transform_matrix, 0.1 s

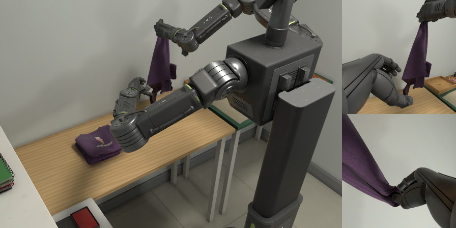R 648 13 540, 85 -52 0, 52 85 0, 0, tips 15 37 103, 16 50 106, 3 47 105, -10 41 102, -23 43 92. L 500 194 361, 14 -81 -57, -93 8 -35, 56, tips 12 -5 104, 18 -74 105, 3 -73 105, -10 -74 102, -23 -76 91. Base. Camera -595 901 1181, 64 -49 -59, -59 -81 3
right matrix: 0.001 0.524 0.852 0.648 0.000 0.852 -0.524 0.013 -1.000 0.000 0.001 0.540; gripper: 0.000; thumb: 0.015 0.037 0.103; index: 0.016 0.050 0.106; middle: 0.003 0.047 0.105; ring: -0.010 0.041 0.102; little: -0.023 0.043 0.092
left matrix: -0.327 -0.934 0.143 0.500 -0.581 0.079 -0.810 0.194 0.745 -0.348 -0.569 0.361; gripper: 0.056; thumb: 0.012 -0.005 0.104; index: 0.018 -0.074 0.105; middle: 0.003 -0.073 0.105; ring: -0.010 -0.074 0.102; little: -0.023 -0.076 0.091
base: 0.000 0.000 0.000

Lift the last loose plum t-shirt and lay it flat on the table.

right matrix: 0.001 0.523 0.852 0.648 0.000 0.852 -0.523 0.013 -1.000 0.000 0.001 0.539; thumb: 0.015 0.052 0.096; index: 0.016 0.035 0.101; middle: 0.004 0.042 0.103
left index: 0.018 -0.073 0.105; little: -0.023 -0.076 0.092
